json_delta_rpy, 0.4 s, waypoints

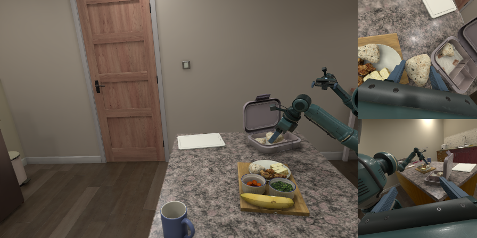R 383 -75 255, -27 96 -7, 96 27 1, 110. L 311 604 142, 51 3 -86, 24 -96 11, 59. Base. Camera -221 1544 597, 76 -57 -32, -62 -78 -7

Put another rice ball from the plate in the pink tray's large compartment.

{"right": {"position": {"x": 0.0, "y": -0.1, "z": 0.0}}, "left": {"position": {"x": 53.7, "y": -82.2, "z": -4.9}, "rotation": {"roll": 4.6, "pitch": 0.3, "yaw": -15.0}, "grip": 0.53}}
